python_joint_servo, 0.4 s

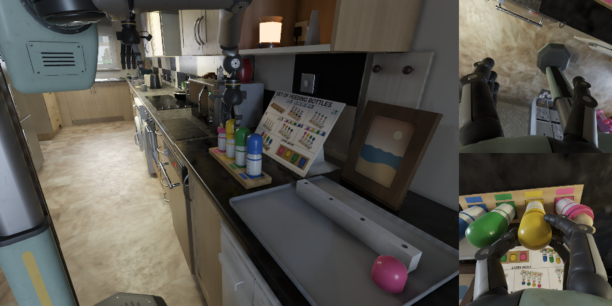R joints 99 13 -116 78 -68 14 81, 589 -72 1080, 0 1 -100, 26 97 1, 48, tips 0 -34 144, 23 22 146, 0 31 146, -23 22 147. L joints 158 61 -134 136 -84 32 -116, 364 320 1299, 0 1 -100, 0 -100 -1, 126, tips 0 76 145, 23 -74 147, 0 -74 147, -23 -74 147. Torso joints 929. Base. Camera -18 -794 1331, 59 72 -37, 77 -63 0
right.servo_j([1.729, 0.222, -2.024, 1.367, -1.181, 0.236, 1.420])
right.gripper.move(0.048)
right.move_thumb(0.000, -0.034, 0.144)
right.move_index(0.023, 0.022, 0.146)
right.move_middle(0.000, 0.031, 0.146)
right.move_ring(-0.023, 0.022, 0.147)
left.servo_j([2.760, 1.070, -2.345, 2.368, -1.463, 0.564, -2.026])
left.gripper.move(0.126)
left.move_thumb(0.000, 0.076, 0.145)
left.move_index(0.023, -0.074, 0.147)
left.move_middle(0.000, -0.074, 0.147)
left.move_ring(-0.023, -0.074, 0.147)
torso.move(0.929)
base.move(0.000, 0.000, 0.000)

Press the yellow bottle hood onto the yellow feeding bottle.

right.servo_j([1.712, 0.219, -2.029, 1.356, -1.171, 0.226, 1.415])
right.gripper.move(0.033)
right.move_thumb(0.000, -0.007, 0.136)
right.move_index(0.023, 0.007, 0.141)
right.move_middle(0.000, 0.017, 0.143)
right.move_ring(-0.023, 0.006, 0.142)
